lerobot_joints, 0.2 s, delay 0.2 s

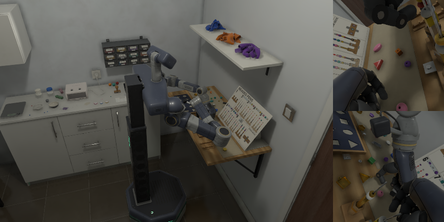R joints 36 79 -86 131 53 -78 55, 345 -22 982, 0 0 -100, 77 64 1, 12, tips 18 28 106, 17 66 108, 6 43 74, -10 40 66, -22 40 59. L joints 44 68 -91 99 79 -57 -19, 449 53 893, -1 0 -100, -34 94 0, 16, tips 17 -25 107, 17 -69 108, 6 -43 74, -10 -40 66, -22 -40 59. Torso joints 573. Base. Camera -297 -1358 2062, 23 79 -57, 96 -28 0
{"right_j1.pos": 36.1, "right_j2.pos": 78.8, "right_j3.pos": -86.3, "right_j4.pos": 131.4, "right_j5.pos": 53.5, "right_j6.pos": -78.2, "right_j7.pos": 55.2, "right_grip.pos": 13, "right_thumb_x.pos": 17.8, "right_thumb_y.pos": 27.5, "right_thumb_z.pos": 106.4, "right_index_x.pos": 17.3, "right_index_y.pos": 66.5, "right_index_z.pos": 107.5, "right_middle_x.pos": 6.1, "right_middle_y.pos": 43.1, "right_middle_z.pos": 73.6, "right_ring_x.pos": -9.7, "right_ring_y.pos": 40.0, "right_ring_z.pos": 65.8, "right_little_x.pos": -21.8, "right_little_y.pos": 39.6, "right_little_z.pos": 58.9, "left_j1.pos": 44.5, "left_j2.pos": 67.8, "left_j3.pos": -90.9, "left_j4.pos": 99.2, "left_j5.pos": 79.4, "left_j6.pos": -57.3, "left_j7.pos": -18.8, "left_grip.pos": 17, "left_thumb_x.pos": 17.0, "left_thumb_y.pos": -24.9, "left_thumb_z.pos": 106.5, "left_index_x.pos": 17.3, "left_index_y.pos": -69.2, "left_index_z.pos": 108.0, "left_middle_x.pos": 6.5, "left_middle_y.pos": -43.2, "left_middle_z.pos": 74.5, "left_ring_x.pos": -9.6, "left_ring_y.pos": -40.0, "left_ring_z.pos": 65.7, "left_little_x.pos": -21.7, "left_little_y.pos": -39.6, "left_little_z.pos": 59.1, "t1.pos": 573.1, "forward.pos": 0.0, "left.pos": 0.0, "turn_left.pos": 0.0}

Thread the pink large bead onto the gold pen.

{"right_j1.pos": 44.1, "right_j2.pos": 84.7, "right_j3.pos": -71.8, "right_j4.pos": 134.1, "right_j5.pos": 70.3, "right_j6.pos": -82.7, "right_j7.pos": 50.1, "right_grip.pos": 13, "right_thumb_x.pos": 17.7, "right_thumb_y.pos": 27.6, "right_thumb_z.pos": 106.4, "right_index_x.pos": 17.3, "right_index_y.pos": 66.0, "right_index_z.pos": 107.3, "right_middle_x.pos": 6.1, "right_middle_y.pos": 43.5, "right_middle_z.pos": 73.1, "right_ring_x.pos": -9.8, "right_ring_y.pos": 39.8, "right_ring_z.pos": 65.8, "right_little_x.pos": -20.8, "right_little_y.pos": 38.6, "right_little_z.pos": 59.9, "left_j1.pos": 44.4, "left_j2.pos": 67.8, "left_j3.pos": -90.9, "left_j4.pos": 99.3, "left_j5.pos": 79.3, "left_j6.pos": -57.3, "left_j7.pos": -18.7, "left_grip.pos": 17, "left_thumb_x.pos": 16.8, "left_thumb_y.pos": -25.2, "left_thumb_z.pos": 106.6, "left_index_x.pos": 17.3, "left_index_y.pos": -69.3, "left_index_z.pos": 107.9, "left_middle_x.pos": 6.5, "left_middle_y.pos": -43.3, "left_middle_z.pos": 73.8, "left_ring_x.pos": -9.7, "left_ring_y.pos": -40.2, "left_ring_z.pos": 65.6, "left_little_x.pos": -21.5, "left_little_y.pos": -39.6, "left_little_z.pos": 59.2, "t1.pos": 572.9, "forward.pos": 0.0, "left.pos": 0.0, "turn_left.pos": 0.0}
